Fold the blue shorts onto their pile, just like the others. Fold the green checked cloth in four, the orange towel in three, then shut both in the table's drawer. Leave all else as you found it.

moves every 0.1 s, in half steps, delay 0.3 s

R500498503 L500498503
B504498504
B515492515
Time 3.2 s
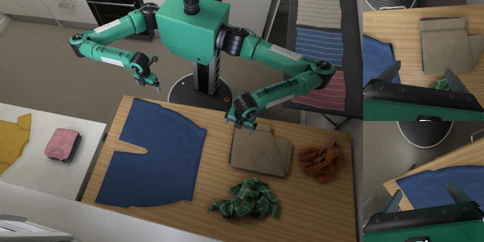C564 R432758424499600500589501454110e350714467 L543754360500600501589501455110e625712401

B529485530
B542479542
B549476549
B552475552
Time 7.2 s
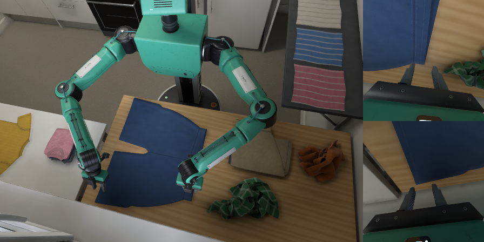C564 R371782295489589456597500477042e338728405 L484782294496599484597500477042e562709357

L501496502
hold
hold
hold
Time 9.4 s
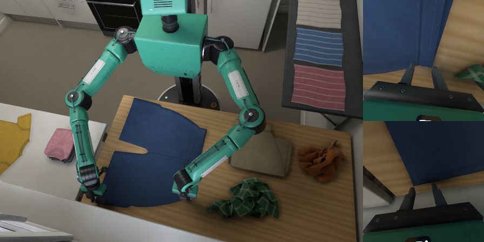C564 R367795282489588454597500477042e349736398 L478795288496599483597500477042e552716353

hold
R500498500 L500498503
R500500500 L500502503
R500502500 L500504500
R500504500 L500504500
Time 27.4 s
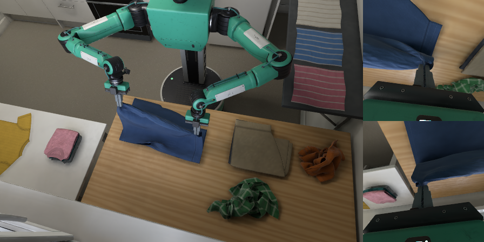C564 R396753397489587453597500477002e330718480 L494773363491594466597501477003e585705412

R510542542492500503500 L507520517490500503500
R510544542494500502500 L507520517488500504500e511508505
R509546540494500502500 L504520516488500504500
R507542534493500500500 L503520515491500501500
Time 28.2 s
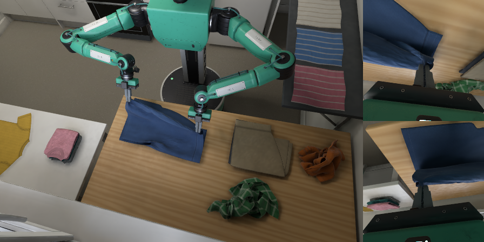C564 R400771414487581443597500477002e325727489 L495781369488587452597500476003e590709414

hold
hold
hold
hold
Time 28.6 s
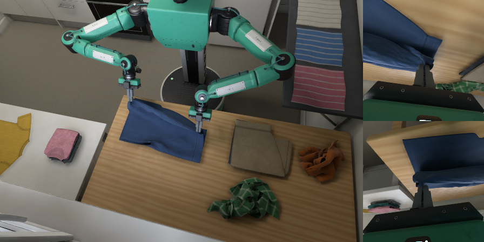C564 R400776417486580442597500477002e325730491 L496783370487585449597500476003e591711414

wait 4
R501504504498500501500 L501502502496500501500
R501510509497500502500e498500501 L502506503493500500500
R502518513494500502500 L505510506490500503500
R503520515491500501500 L505510506488498504500
R503526518490500503500 L506514508485498503500
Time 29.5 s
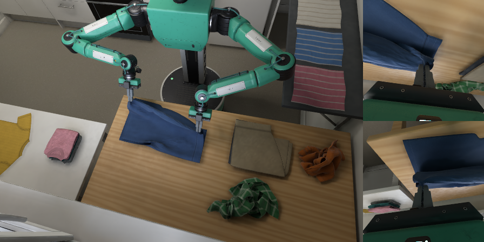C564 R400776417486580441597500477002e325730491 L496784370487585448597500476003e591711414

R501530519490500503500 L505516506485500503500
R501534519490500503500 L505518506485500503500
R502532516490500503500 L506518505485500503500
R503532515492500503500 L505520506487500502500
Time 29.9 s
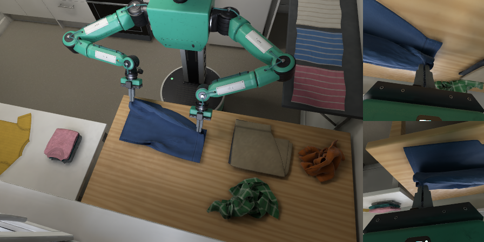C564 R401781419485576437597500477002e324733492 L496786371486580441597500477003e592714414

R503532515492500503500 L505518506488500504500e500518500
R502532513492500503500 L504516505490500503500
R501528512492500503500e501516504 L504514502491500501500
R501520509 L504512502493498500500
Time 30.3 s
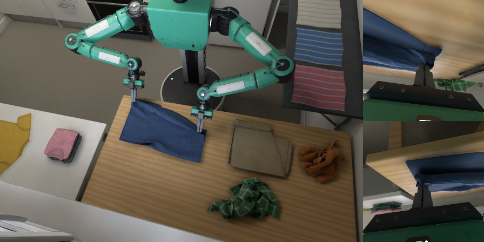C564 R401788423484571432597500477002e324738495 L497790373484573434597500476003e594720415

R499512506496498501500 L504508502496498501500
R501508504
R500502503500500500500
hold
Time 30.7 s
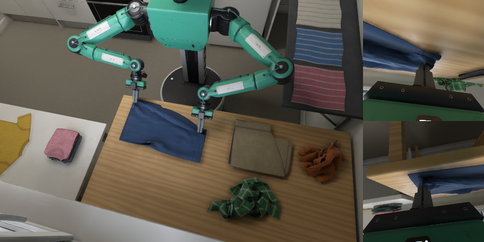C564 R401794424483567428597500477002e325742496 L497794373483569429597500476003e593722415

L502500499
R500498503501500502540 L502500499500500500540
R500498503501500502540 L502498499500500500540
R501498502500500500534 L501498502499500498531
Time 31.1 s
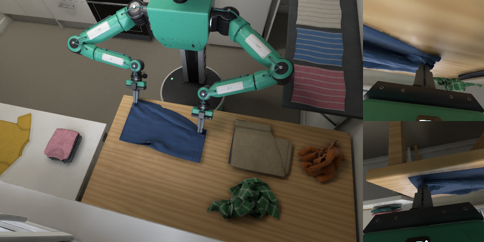C564 R401795425483567427597500477002e325743497 L497794374482568429597500476003e594723415

hold
R500498500 L500498503500500500500
hold
hold
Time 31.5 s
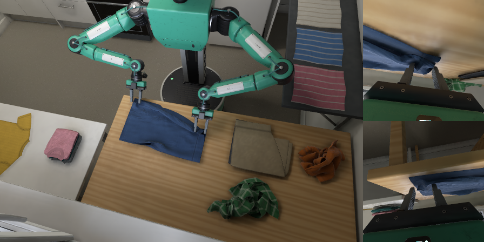C564 R401795425483567428597500477044e325743497 L498795373483568429597500476045e594723415

hold
hold
hold
R503498500 L503498500
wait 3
R500488500504500499500 L501490504504500499500
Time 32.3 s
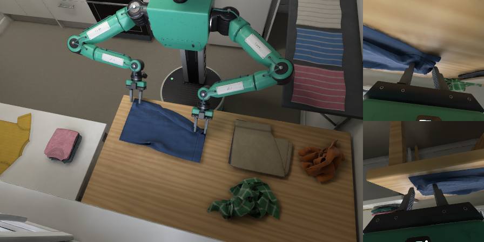C564 R401795425483567428597500477045e325743497 L498794373483568429597500476045e594723415

R500478500513500498500 L501478509510500497500
R500466500521502495500 L503466510518500494500
R500458500525502494500 L503458510523498494500
R500454497530500493500 L501454512527498493500e497452500
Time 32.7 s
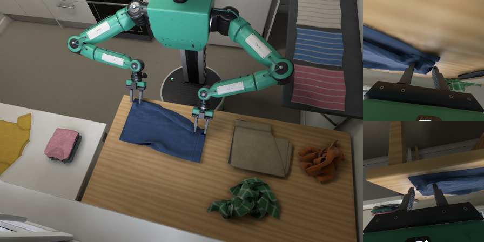C564 R401795424483568428597500477045e325742496 L498794373483569430597500476045e594723415

R503452493531500492500 L499452513531500492500e492446499
R506452491533500491500 L499452513534500493500
R509454491534500493500 L500454510534500493500
R512456489534500493500 L500456510533500491500
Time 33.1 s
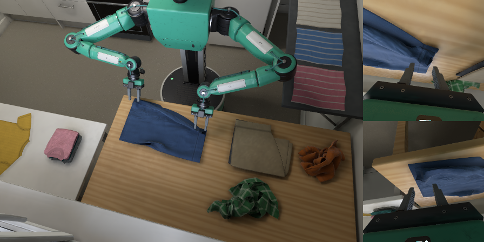C564 R401787424486580442597500477045e324735493 L498786375486580441597500477045e594715415

R514456485531500492500 L497458510531500492500
R514462485530500493500e517474458 L497464510530500493500
R513470488525500494500e519476462 L496470508527500493500e488486494
R513478491519500496500 L497478507521500495500e480486492
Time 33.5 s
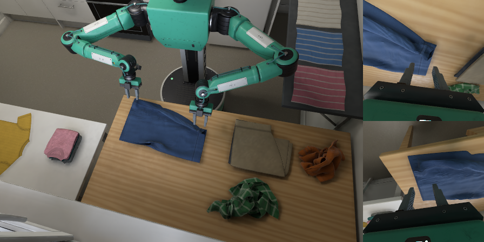C564 R403777422491592463597500477045e326727487 L498777377491592462597500477045e592706415

R508484494512500496500 L496484505515500497500
R505490496506500498500
hold
hold
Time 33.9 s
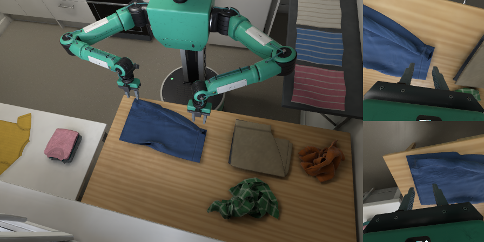C564 R406771419495598480597500477045e330722479 L497771378495598480597500476045e588702414

hold
R500498503 L501498502
hold
R500498503
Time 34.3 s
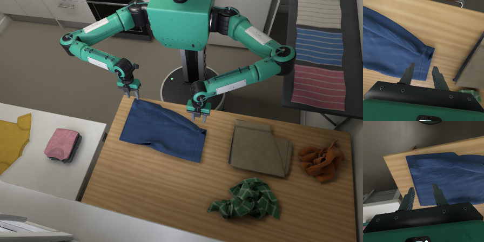C564 R406770418496598483597500477045e331722478 L497770379495598483597501477045e587701414

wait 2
R502504499502502499540 L496504498502504499540
R505510494504504499540 L491510494506510498540
R509520489509504499540 L485518489509516496540
R511526485512506496532 L481524484512520496523
R513532481514506495500 L476534480512524496500
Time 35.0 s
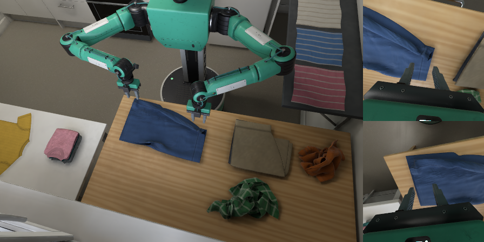C564 R406770418496599483597500476046e331722478 L496770378495598483597500476055e587701413

R515538479512506496500 L473540480514526495500
R515544479510506497500 L476544480511524495500
R513548481510506497500 L476546480508520494500
R512550482508504497500 L480550482506514495500e457526482
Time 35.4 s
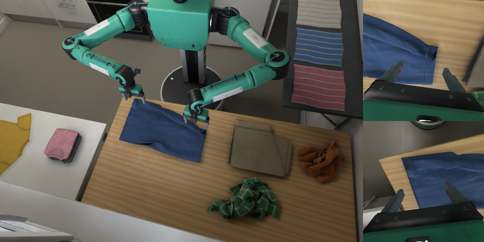C564 R408775415498600492596500472100e334725473 L492775375496600492593500462100e581704410

R508552484 L483552483e462522485
R503548488 L489548485500502500500
R503542490 L492540489
R503532493 L495532494
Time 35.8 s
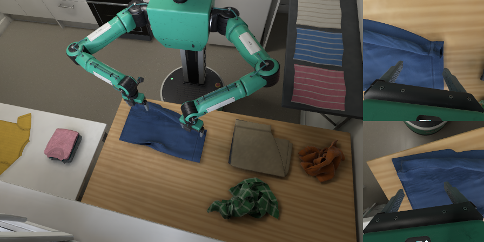C564 R411786410500600499595500469100e338730468 L487786370500600500586500449100e572710405

R502522496 L498522497500500500500
R500510500 L500512500
Re502494496
hold
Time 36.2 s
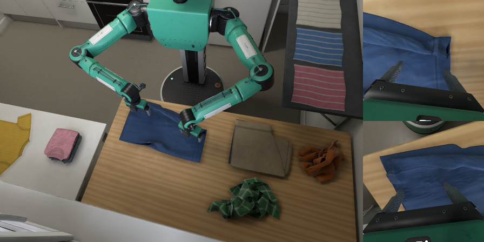C564 R412795407500600500595500469100e339735466 L485795367500600500586500448100e568714403

hold
hold
hold
R501498502
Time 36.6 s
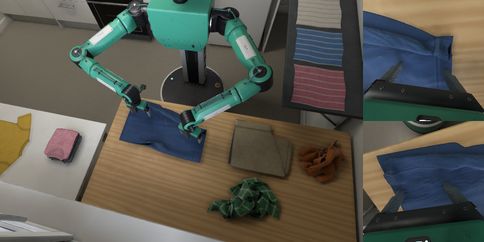C564 R412797407500600499595500469100e340734466 L485797367500600500585500448100e567715403

R503498500
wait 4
R500500500 L501500502
R500502500
R501502502 L501502502
hold
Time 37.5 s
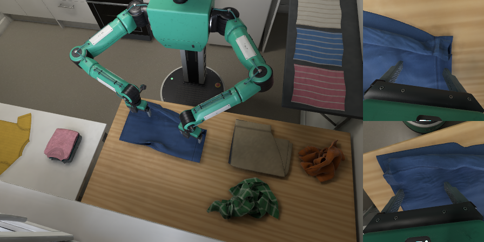C564 R412796407500600499595500469100e340734466 L485797367500600500586500448100e567715403

R500500503 L501502502
R500502503
R501502502 L501502502
R501502502
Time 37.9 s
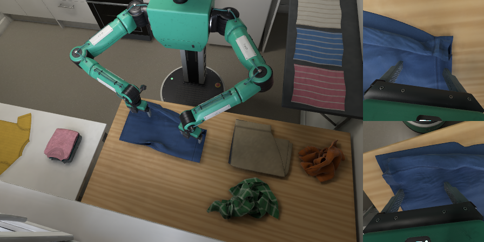C564 R412797407500600499595500469100e340735466 L485797367500600500586500448100e567716403

L500502503
R501502502
L501500502
L501500502
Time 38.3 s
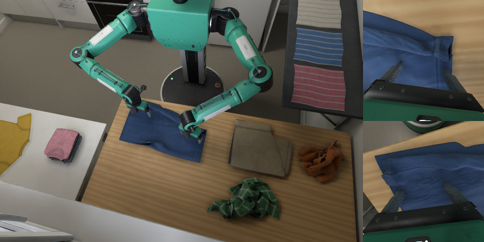C564 R412798407500600499595500469100e340735466 L485798367500600500586500448100e567716403

hold
hold
hold
R498500501
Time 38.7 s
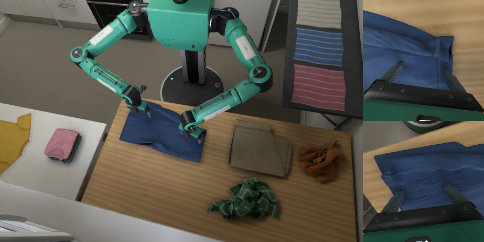C564 R412798407500600499595500469100e340735466 L485798367500600500586500448100e567716403

L500500500
R501502502 L500502500
R501502502 L501502502
R501504502 L501502502
L501502502
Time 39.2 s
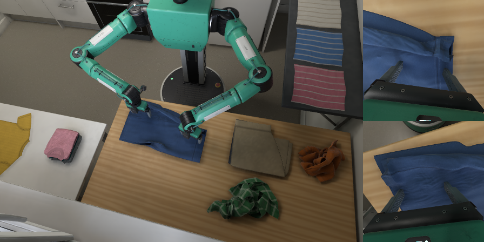C564 R412799407500600499595500469100e340735466 L485799367500600500586500448100e567716403

R501502502 L501504502
R501502502
L501502502
L501502502
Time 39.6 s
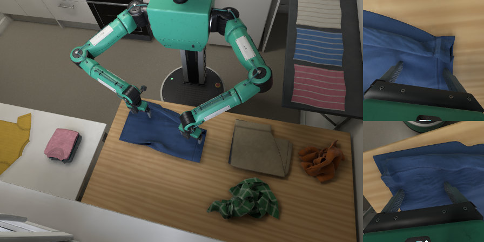C564 R412799407500600499595500469100e340736466 L485799367500600500586500448100e567717403

hold
R501502502
L501502502
hold
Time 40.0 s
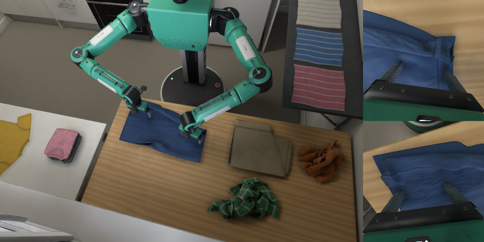C564 R412799407500600499595500469100e340736466 L485800367500600500585500448100e567717403

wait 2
R502498503 L501496504
R503494508 L501494509
R504494516 L503494515
R506496525 L506496523
R508498531 L507496527
R509498533 L507498530
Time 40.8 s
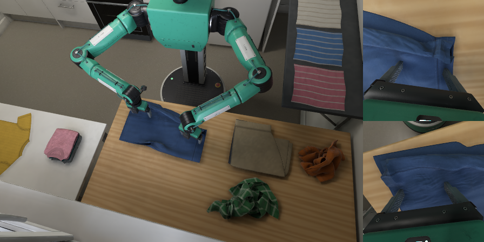C564 R412799407500600499595500469100e340735466 L485800368500600500585500448100e567717403

R509498533 L507498530
R509500533 L508500531
R509498533 L508498531e507494503
R509498533 L508498531
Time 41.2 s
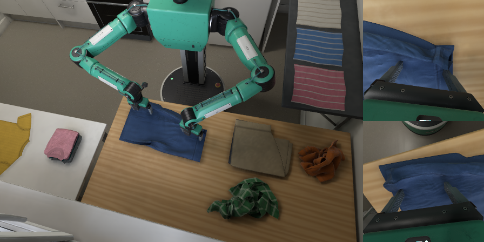C564 R413798413500600499595500469100e338736468 L487799373500600500586500448100e570717404

R509498533 L508498531
R507498534 L509500533
R508498531 L509498533
R508498531e496496505 L509498533
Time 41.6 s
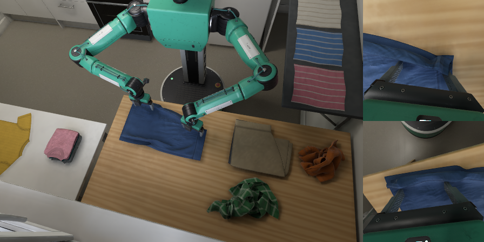C564 R415798419500600499595500469100e337736470 L488799379500600500586500448100e573715405

R508498531 L508500531
R507498527 L507500527
R505500521 L506500518
R504498512 L504498512
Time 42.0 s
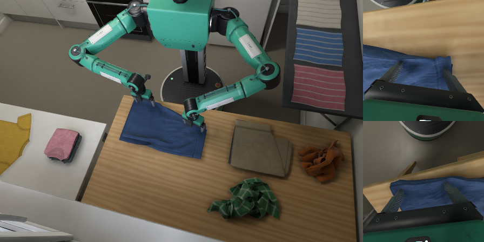C564 R416798426500600499595500469100e336736472 L490799385500600500586500448100e576715406

R503498508 L501498509
R501498504
hold
hold
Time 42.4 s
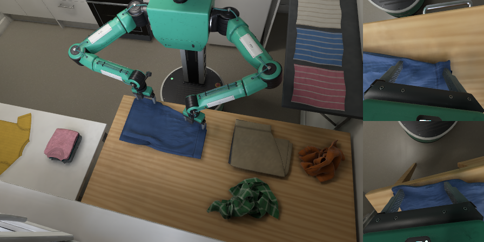C564 R417798430500600499595500469100e335736473 L491799389500600500586500448100e577715407

R500486500502502499500 L501486502
R500472500 L501472502
R499458498 L500454500
R498448494500498500500 L499446496500498500500e500470503
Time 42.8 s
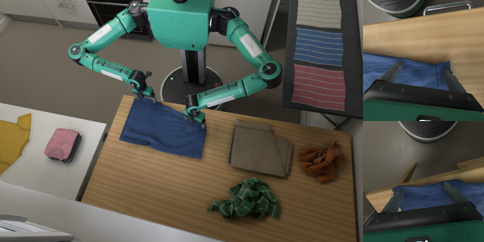C564 R418798430500600499595500469100e335736473 L491799390500600500586500448100e578715407

R496444484501494502500 L494440485500492500500
R495444469500492500500 L490442473500486500500
R492450459500492500500 L485446462498482501500
R491456453500492500500 L485452454500480500500
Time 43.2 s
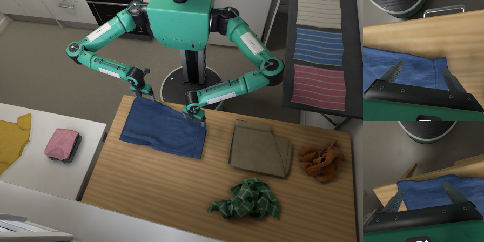C564 R417789429500600500595500469100e335733472 L491790389500600500586500449100e578711407

R489466447500492500500e513480481 L480460448500478500500
R486474443500494500500e514482478 L480472445500476500500
R486484443 L480482448498480501500
R488490452 L483490453500484500500e466502490
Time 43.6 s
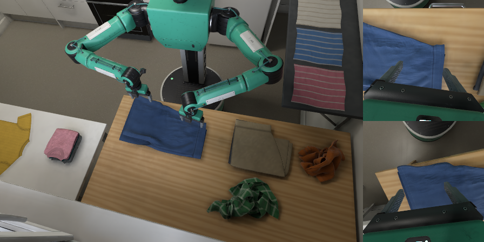C564 R415779420500600501597500475100e336728470 L487779380500600501592500461100e576706407

R492490461 L488488462498488501500
R494496475 L492496476497492500500
R497500490 L496500488
L498498497500498500500
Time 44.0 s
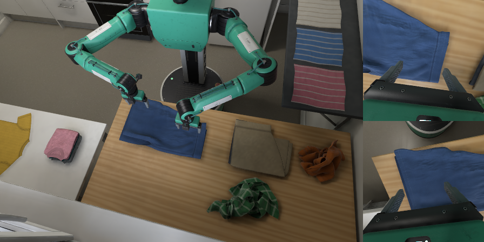C564 R413776409501600501597500476100e339725466 L483776369500600501597501474100e569705405

hold
R501498502
R500498500 L501500502
R499502491 L500502497
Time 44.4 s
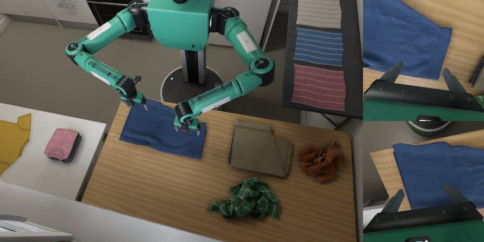C564 R412776406500600501597500476100e340725465 L482776366500600500597500477100e566705404

R497506482 L500506490
R496512474 L498512484
R491516467 L498516480
R490520463498500501500 L498520477
R491524460 L497524475
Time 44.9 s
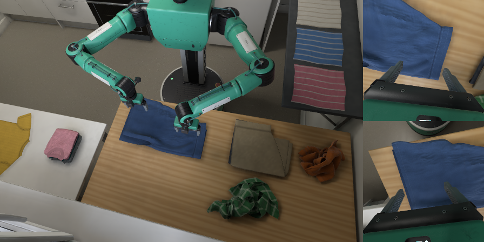C564 R412777404500600501597500476100e340725464 L482776365500600500597500477100e566706404

R491528460 L499528474
R490530463 L500532476
R492532464 L499534478498502501500
R492534464 L499536481e481520494
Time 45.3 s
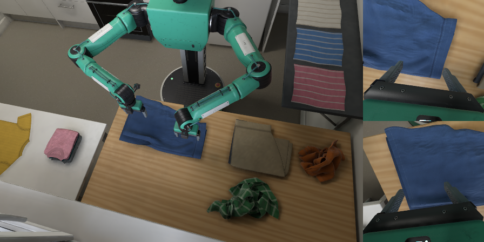C564 R410781396500600500597500476100e343727461 L482781360500600500597500477100e563709403

R491536467 L500538480
R493538470 L499540481
R494536477 L499540486
R497532482 L500534490
